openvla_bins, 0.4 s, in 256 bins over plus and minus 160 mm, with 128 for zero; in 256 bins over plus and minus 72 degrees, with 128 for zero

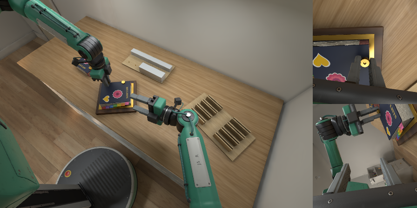R -82 -5 566, -89 -32 31, 4 64 77, 60. L -250 -110 746, 3 50 86, 15 -86 50, 16. Base. Camera 659, -3 -49 -87

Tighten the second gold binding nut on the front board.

128 128 128 128 128 128 138 128 128 128 125 94 70 73 128 128 128
